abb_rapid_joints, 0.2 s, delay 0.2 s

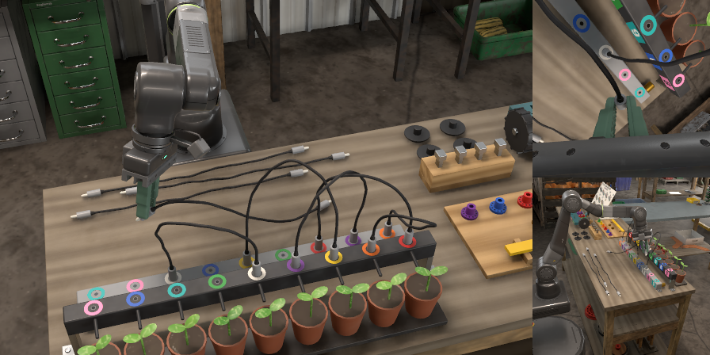R joints 6 29 64 -13 74 -59, 621 -168 194, 21 -23 -95, 79 -53 30, 13. Torso joints 279. Base. Camera 1504 -178 1056, -71 18 -68, 26 97 -1
MoveAbsJ [5.7,29.0,63.7,-12.6,74.0,-59.2], vmax, fine, tool0;
g_MoveTo 13.2;
Set_torso [278.8];
Set_base [0.0,0.0,0.0];

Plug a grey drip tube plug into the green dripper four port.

MoveAbsJ [4.7,28.8,61.9,2.6,65.7,-42.1], vmax, fine, tool0;
g_MoveTo 0.4;
Set_base [-0.1,-0.1,0.0];
